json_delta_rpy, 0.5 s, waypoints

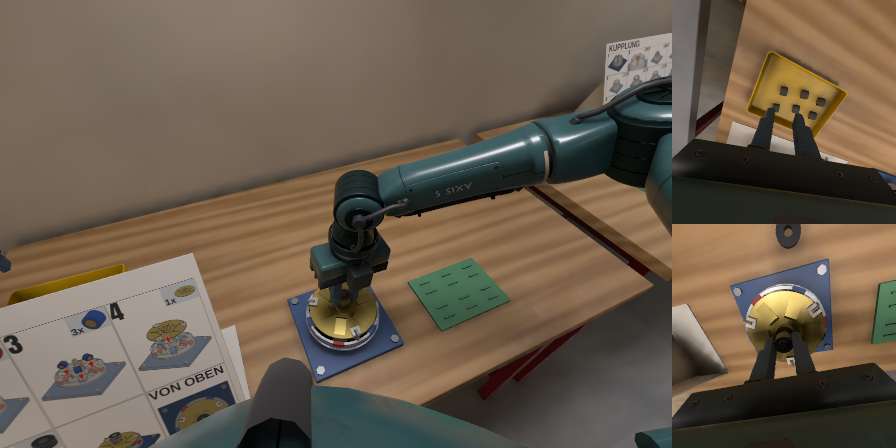R 396 -64 100, -2 7 -100, 26 -96 -7, 23. L 478 492 167, 2 0 -100, 44 -90 0, 26. Base. Head -8 45. Camera 109 -10 566, 70 -10 -71, -14 -99 0

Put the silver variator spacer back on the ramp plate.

{"right": {"position": {"x": -0.2, "y": -0.3, "z": -14.4}, "rotation": {"roll": -3.9, "pitch": -0.8, "yaw": 0.1}, "grip": 0.00}, "left": {"position": {"x": 0.1, "y": -0.5, "z": 0.0}}, "base": {"forward": 0.0, "left": -0.3, "turn_left": 0.0}}
